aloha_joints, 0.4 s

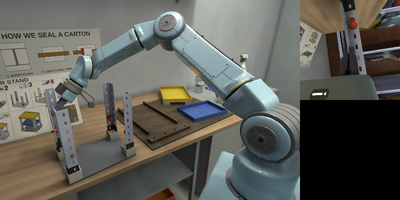R joints 20 54 45 80 -1 41 -85, 709 170 195, 24 67 -71, -94 34 0, 2. Torso joints 579. Base. Camera 90 480 480, 52 -77 -38, -83 -56 -1
[0.357, 0.951, 0.791, 1.392, -0.021, 0.718, -1.475, 0.03, 0.579, 0.000, 0.000, 0.000]

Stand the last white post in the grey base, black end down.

[0.357, 0.973, 0.791, 1.403, -0.018, 0.687, -1.480, 0.00, 0.579, 0.000, 0.000, 0.000]
